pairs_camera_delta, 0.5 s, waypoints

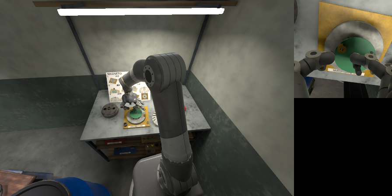R -133 89 836, 0 71 71, 98 -15 16, 27, tips 0 -27 158, 30 107 170, 0 23 160, -30 105 172. Camera 752, 0 -71 -71

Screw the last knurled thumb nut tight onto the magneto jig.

position x=+53 y=-26 z=-46 rotation rx=-0.3 ry=-21.0 rz=-21.4 grip=+3 thumb thumb_x=+0 thumb_y=-1 thumb_z=+0 index index_x=+0 index_y=+17 index_z=-13 middle middle_x=+0 middle_y=+2 middle_z=+0 ring ring_x=+0 ring_y=+19 ring_z=-15
